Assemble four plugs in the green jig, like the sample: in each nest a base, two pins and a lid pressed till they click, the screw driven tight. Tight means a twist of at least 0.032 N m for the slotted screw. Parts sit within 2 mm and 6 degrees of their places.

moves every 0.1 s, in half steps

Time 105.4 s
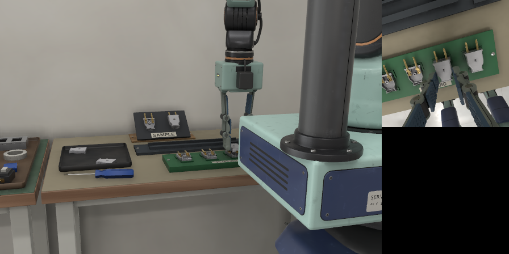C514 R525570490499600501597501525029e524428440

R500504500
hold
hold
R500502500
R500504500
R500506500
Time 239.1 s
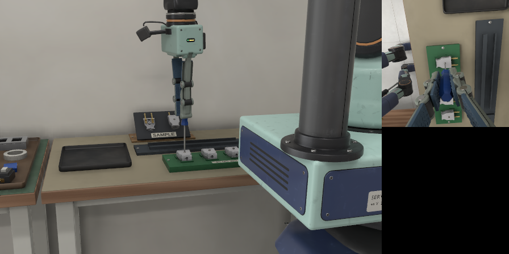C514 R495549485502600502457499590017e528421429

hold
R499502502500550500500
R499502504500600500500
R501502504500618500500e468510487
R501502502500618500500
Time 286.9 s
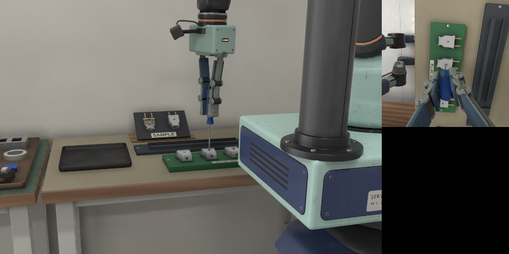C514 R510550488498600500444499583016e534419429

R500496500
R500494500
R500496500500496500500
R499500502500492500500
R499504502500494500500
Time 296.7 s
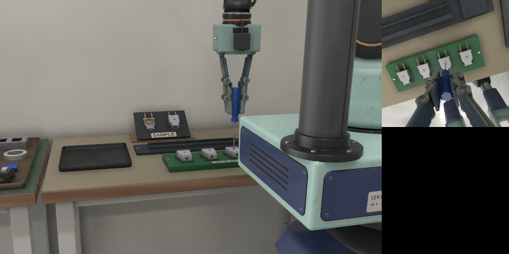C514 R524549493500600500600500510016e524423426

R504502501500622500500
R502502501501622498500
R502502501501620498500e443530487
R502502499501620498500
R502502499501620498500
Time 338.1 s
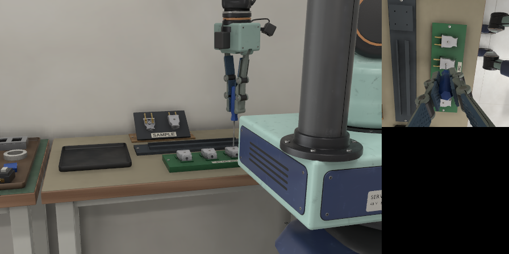C514 R525549494502600501564500423016e508431421

R499500502498384499500
R498500501500382500500e553468512
R496498499500380500500
R496498499500380500500
R498500499498380499500e546480514
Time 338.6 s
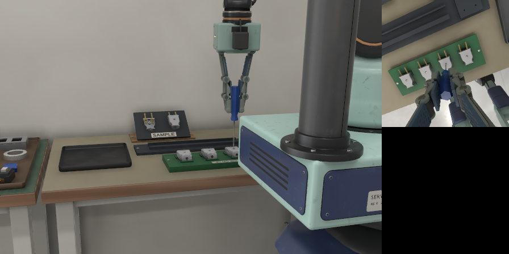C514 R524548494500600502597500523016e522423425

R498500499498380499500
R497500497500380500500
R499500498500382500500e534488511
R499500496500380500500
R499500496498382499500
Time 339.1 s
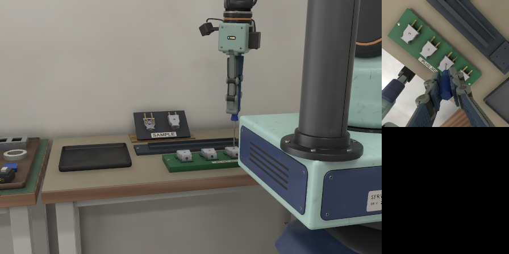C514 R524549493498600501521499598016e533419428

R501502496498380499500
R501502496500388500500e518498511
R501504498500418500500
R501504498500452500500
R499504504500478500500
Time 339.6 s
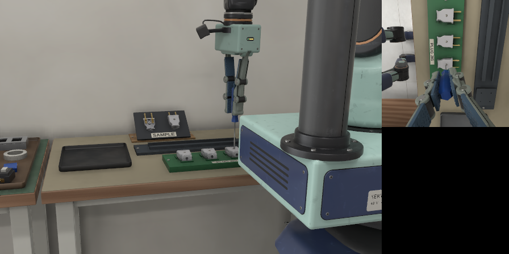C514 R524549492499600499448500585016e537418431

R498502506500498500500
R499504504500514500500
R500502500500522500500
R500502500502518501500
hold
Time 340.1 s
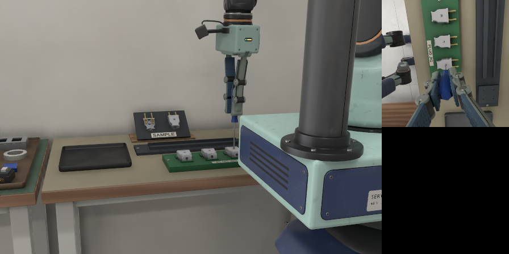C514 R524549493498600500458500591016e537419431

hold
R501502502500550500500
R501502502500600500500
R501502502502620501500e471508486
R501502502502618501500
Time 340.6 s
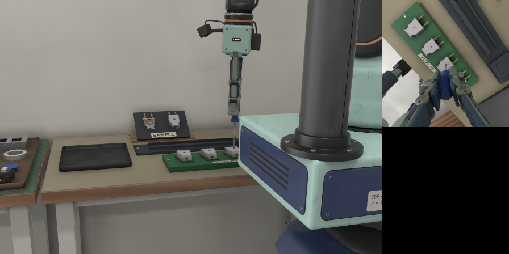C514 R524549493498600501526499597016e534419430

R501502502501618498500
R501502502501620498500e458514487
R501502502501620498500
R504502501500620500500
R504502501500620500500e448522486
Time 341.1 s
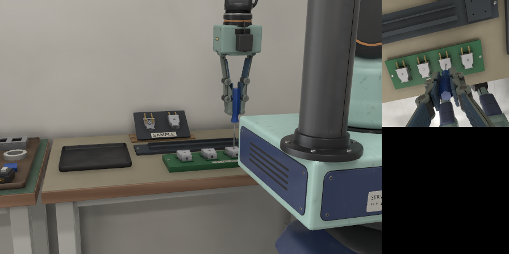C514 R524550494499600502598500518016e524423426

R504502501500620500500
R502502501501620498500
R502502499501618498500e442536485
R502502499501620498500
R502500499501612498500
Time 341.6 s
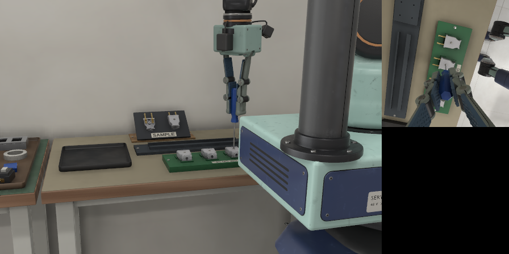C514 R525550494501600500560499420016e509431423

R502496501502570499500
R502492501502518501500
R500494500500454500500e518484501
R498498501498404499500
R497500503498384499500
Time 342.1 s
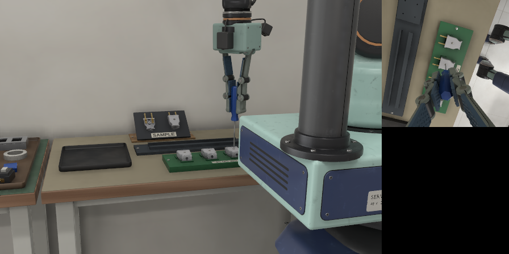C514 R525549494502600501579499439016e510430422

R498498501500380500500e553468512
R496498501500382500500
R496500499500382500500
R496500499498380499500
R497500497498380499500e542484513
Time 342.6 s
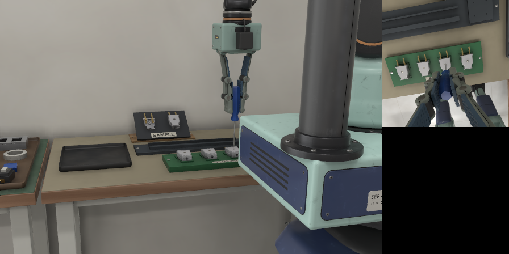C514 R524548494500600502589499545016e524422426

R497500497500380500500
R499500496500382500500
R501500496500382500500e532492513
R499500496498382499500
R499502496498382499500
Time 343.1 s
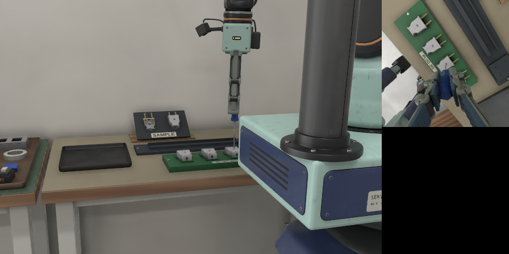C514 R524549493498600501499499600016e534419429

R502502499500386500500
R502504499500416500500
R501504498500452500500
R499502504500480500500
R498502506500498500500
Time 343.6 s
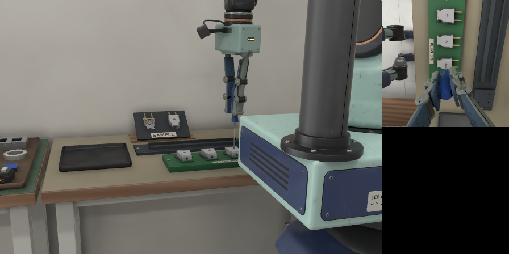C514 R524549493498600500447499585016e538418431

R499502504500514500500e488504499
R500502500502522501500
R500502500502518501500
R500502500
hold
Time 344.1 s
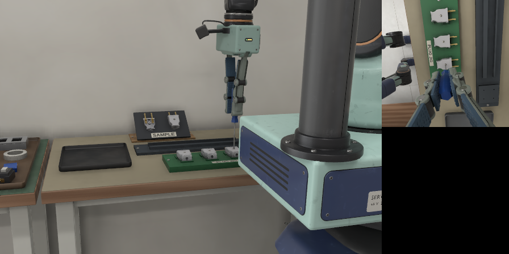C514 R524550493498600500458500591016e537419431

hold
R500502500500550500500
R499502502502600501500
R501502502502618501500
R501502502500618500500e464510486
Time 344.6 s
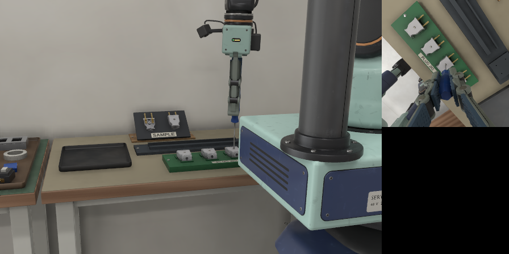C514 R524550493498600501526499597016e534419429

R501502502500620500500
R499502502501620498500
R501502502501620498500e454516488
R501502502500620500500
R502502501500620500500e448522486
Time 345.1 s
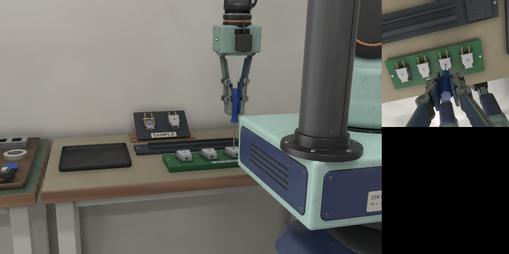C514 R524550494500600502598500519016e523423426

R504502501500620500500
R504502499501622498500
R502502499501620498500e442536485
R502502499502620499500
R502500499502612499500
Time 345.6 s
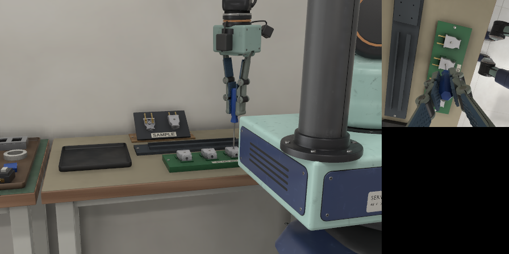C514 R525550493502600501560499420016e509431422

R502496501500568500500
R500492500500518500500
R498494501500454500500e516486500
R498498501498404499500
R499500502498384499500
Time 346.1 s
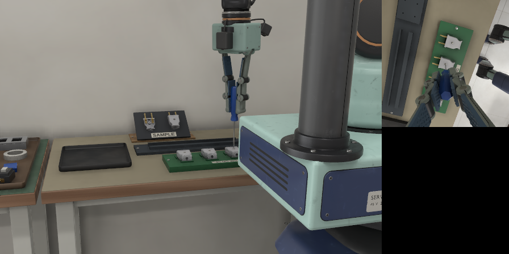C514 R525549494502600500579499439016e509430422

R498498501500382500500e553466512
R496498499500380500500
R496500499500382500500
R498500499498380499500e548480513
R497500497498380499500
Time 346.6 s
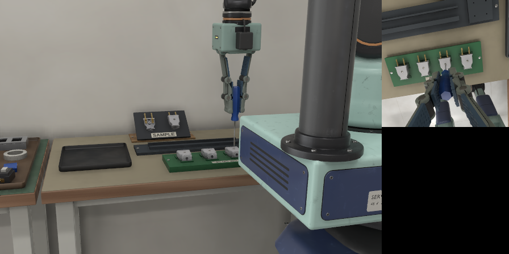C514 R524549494500600502589499545016e524422425

R497500497500380500500
R499500496500382500500e536486512
R499500496498380499500
R499500496498380499500
R501502498500380500500
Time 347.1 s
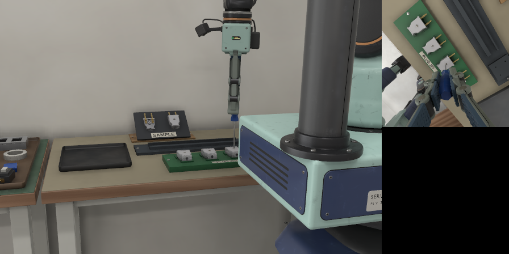C514 R524549493499600501499499600016e534419429

R503502497500386500500e522496510
R501504498500416500500
R498504499500450500500
R501502504500480500500
R500502506500498500500
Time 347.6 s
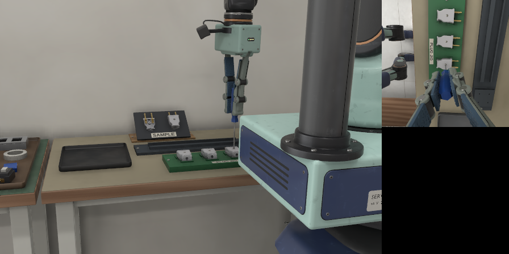C514 R524549493498600500447499585016e537418431

R499502504500514500500
R500502500500524500500
R500502500502518501500
hold
R500502500
hold
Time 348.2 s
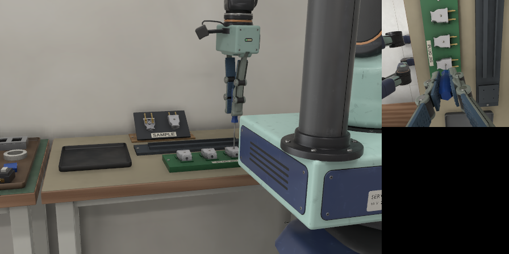C514 R524550493498600500458499591016e537419431

R500502500500508500500
R499502502500550500500
R501502502500594500500
R501502502502616501500e469508485
R501502502502618501500
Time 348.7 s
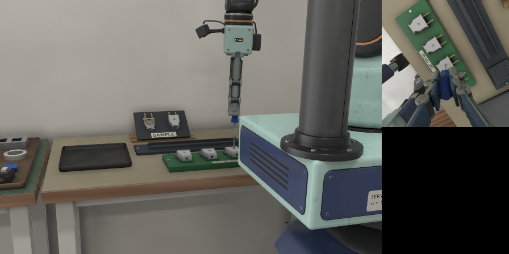C514 R524550493498600501515499599016e533419429

R501502502501620498500
R501502502501620498500
R501502502500620500500e452518485
R504502501500620500500
R504502501501620498500
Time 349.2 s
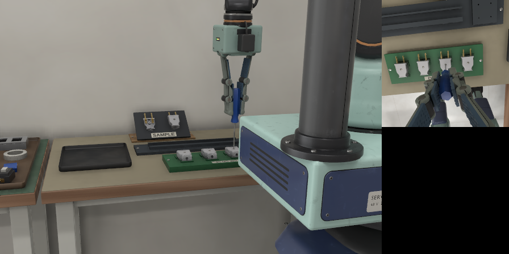C514 R524550494500600502596500530016e522423426

R504502501501620498500
R504502501501620498500e441532487
R502502499501620498500
R502502499502620499500e441540487
R502500499502612501500
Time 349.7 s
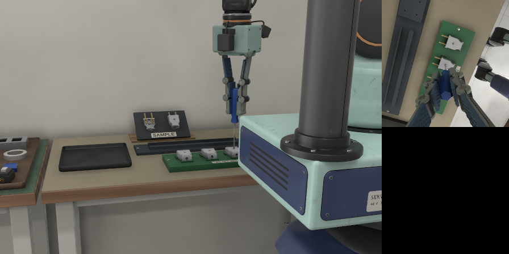C514 R525550494502600500568499426016e508431422

R502496499500568500500
R500492500500516500500
R498494501500454500500e517486498
R498498501500406500500
R498500501498382499500
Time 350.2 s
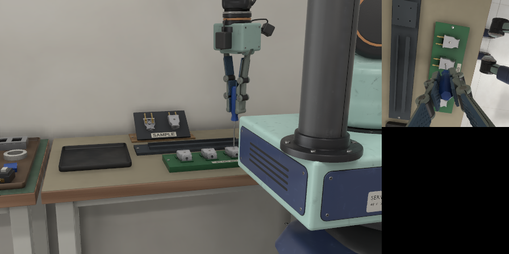C514 R525549494502600501571499430016e509431422

R498498501498380499500e553466512
R496498501500382500500
R496500499500380500500
R496500499500380500500e548476515
R497500497498380499500
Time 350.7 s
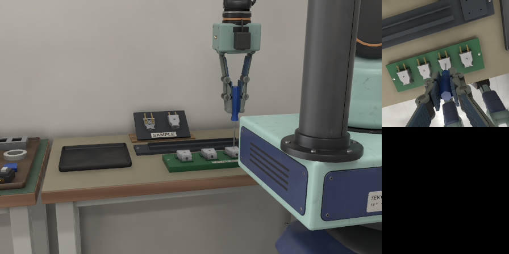C514 R524549494500600502594499534016e523423425

R497500497498380499500
R499500496500380500500e538488512
R499500496500380500500
R499500496500380500500
R501502496498382499500
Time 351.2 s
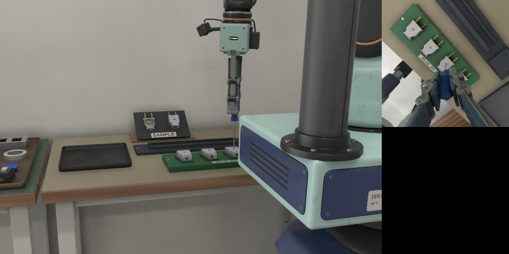C514 R524549493499600501511499599016e534419429

R503502497498386499500e522498510
R501504498500416500500
R500504500500450500500
R501502504500478500500
R500502506500498500500
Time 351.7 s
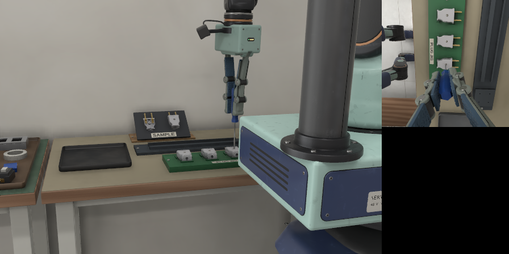C514 R524549493498600500447499585016e537419431

R499502502500514500500
R498502499502524501500
R500502500502518501500
R500502500
hold
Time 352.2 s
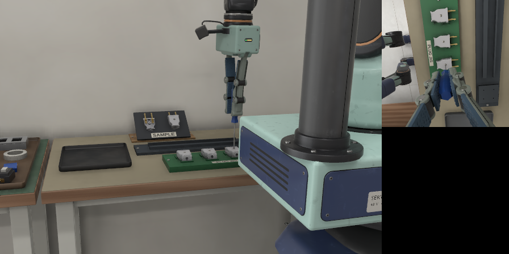C514 R524550493498600500458499591016e536419431

hold
R499502502500546500500
R501502502500592500500
R501502502502608501500e470506488
R502502501502606501500
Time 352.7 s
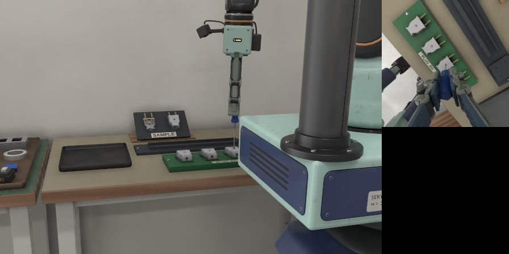C514 R524550493498600501520499598016e533420429

R499502502501586498500
R499502502501564498500
R500502500500544500500
R502502501500530500500
R502502501500522500500
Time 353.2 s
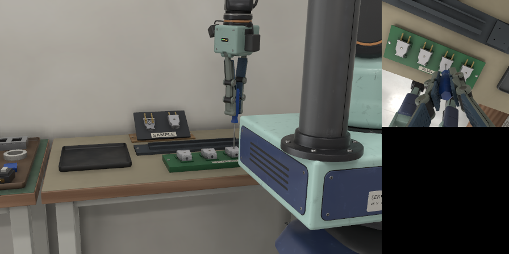C514 R524550493499600502564499577016e529421428

R502502501501516498500
R502502501501512498500
R502502501500512500500
R502502501500510500500
R500502500501506498500
